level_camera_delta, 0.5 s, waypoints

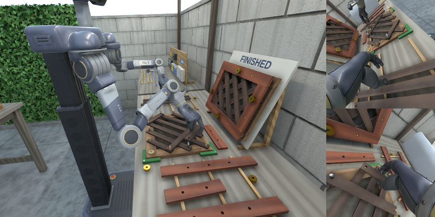R 129 445 670, 1 100 0, 80 -1 -59, 26, tips 16 43 124, 24 84 125, 6 84 125, -10 42 56, -22 42 51. L -20 430 1193, 1 100 -1, -33 1 95, 40, tips 15 -19 124, 24 -74 126, 6 -75 125, -10 -41 66, -21 -39 60. Base. Camera 536, -2 43 90, 100 4 0

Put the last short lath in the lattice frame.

R500500500500500500485t500510496i499495500m500495500r500499500l500500500 L519513598501523500500t500500500i500500500m500500500r500500500l500500500 B500500500
